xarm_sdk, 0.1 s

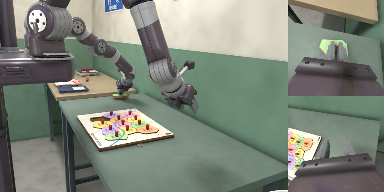R 471 -365 192, 70 33 -64, 43 -90 0, 42. L 560 485 49, 0 73 -68, 100 0 0, 13. Base. Camera -36 -1005 431, 45 86 -25, 89 -46 2
right.set_servo_cartesian([470.8, -365.1, 191.6, -179.8, -50.3, 25.0])
right.set_gripper_position(383)
left.set_servo_cartesian([560.0, 484.9, 49.3, 179.7, -46.9, 90.5])
left.set_gripper_position(122)
base.move(0.0, 0.0, 0.0)

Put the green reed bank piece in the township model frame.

right.set_servo_cartesian([470.5, -365.3, 191.6, -179.9, -50.4, 25.1])
left.set_servo_cartesian([557.4, 479.9, 80.4, 179.8, -45.3, 85.8])
left.set_gripper_position(3)
base.move(-0.2, -0.1, 0.0)
